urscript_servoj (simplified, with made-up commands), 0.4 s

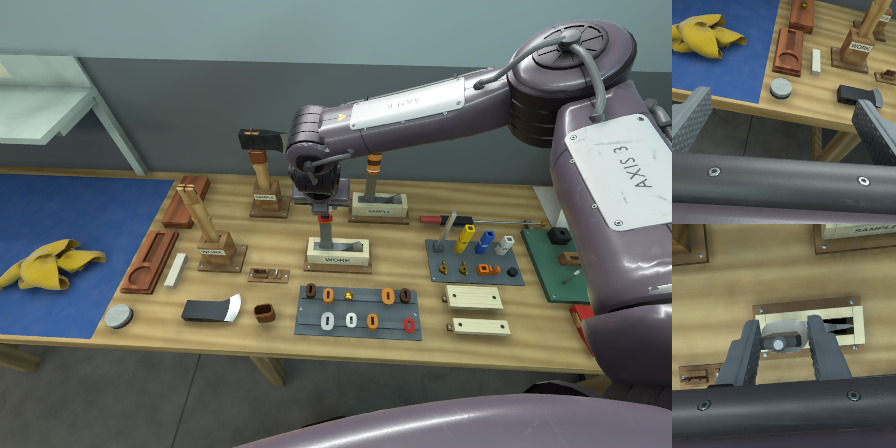R joints 102 17 -119 89 -64 -16 -3, 592 -95 231, 44 -13 -89, -28 -96 0, 35. L joints 35 128 -114 110 52 34 -88, 265 542 304, 88 -24 -42, -22 -97 10, 110. Torso joints 816. Base. Head -13 52. Camera 128 -14 760, 60 -14 -79, -22 -97 0
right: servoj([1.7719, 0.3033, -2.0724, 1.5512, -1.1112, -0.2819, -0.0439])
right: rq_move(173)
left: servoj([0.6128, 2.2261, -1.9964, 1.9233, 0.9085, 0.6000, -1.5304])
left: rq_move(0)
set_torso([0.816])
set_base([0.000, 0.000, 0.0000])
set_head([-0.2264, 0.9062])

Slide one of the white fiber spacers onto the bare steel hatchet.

right: servoj([1.7154, 0.2751, -2.1261, 1.5082, -1.0355, -0.3120, -0.0507])
right: rq_move(185)
set_base([0.000, 0.000, -0.0001])
